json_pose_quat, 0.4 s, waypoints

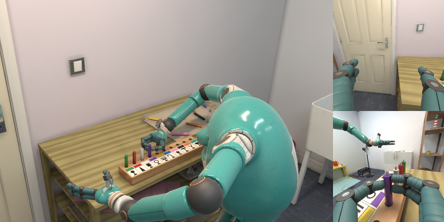R 417 -84 93, 21 98 -4, 98 -21 1, 10, tips 0 -14 128, 12 12 129, -12 12 130. L 536 332 205, 83 -55 -5, -55 -83 -6, 126, tips 0 75 145, 12 -74 147, -12 -74 147. Base. Camera 102 1246 977, 16 -88 -45, -98 -19 3
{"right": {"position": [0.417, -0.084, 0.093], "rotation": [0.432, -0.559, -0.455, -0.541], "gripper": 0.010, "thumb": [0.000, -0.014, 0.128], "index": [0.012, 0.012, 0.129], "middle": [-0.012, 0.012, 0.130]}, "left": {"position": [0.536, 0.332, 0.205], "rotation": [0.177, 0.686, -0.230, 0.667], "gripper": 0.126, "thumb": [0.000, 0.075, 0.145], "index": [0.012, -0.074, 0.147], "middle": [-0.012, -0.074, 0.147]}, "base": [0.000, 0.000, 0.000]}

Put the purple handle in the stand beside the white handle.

{"right": {"position": [0.417, -0.084, 0.090], "rotation": [0.432, -0.560, -0.456, -0.541], "gripper": 0.000, "thumb": [0.000, -0.011, 0.126], "index": [0.012, 0.009, 0.128], "middle": [-0.012, 0.009, 0.128]}}
